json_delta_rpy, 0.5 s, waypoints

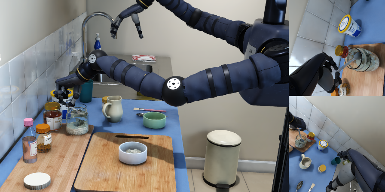R 572 -272 347, 0 0 -100, 100 0 0, 96, tips 15 -12 123, 21 106 124, 4 106 125, -13 107 122, -28 104 102. L 772 55 131, 25 32 -91, -80 60 -1, 0, tips 18 -35 107, 19 -55 108, 7 -44 65, -10 -43 58, -22 -41 53. Camera 465 1386 631, 1 -95 -32, -100 -3 4

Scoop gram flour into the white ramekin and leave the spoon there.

{"right": {"position": {"x": 0.0, "y": 0.4, "z": 0.1}}, "left": {"position": {"x": 3.7, "y": 21.9, "z": 8.6}, "rotation": {"roll": -14.0, "pitch": 7.1, "yaw": 4.4}, "thumb": {"thumb_x": -0.2, "thumb_y": -4.8, "thumb_z": -2.7}, "index": {"index_x": 0.5, "index_y": 3.8, "index_z": -1.9}, "middle": {"middle_x": 0.0, "middle_y": 0.0, "middle_z": 0.2}, "ring": {"ring_x": 0.0, "ring_y": 0.0, "ring_z": -0.1}, "little": {"little_x": 0.3, "little_y": 0.0, "little_z": 0.1}}}
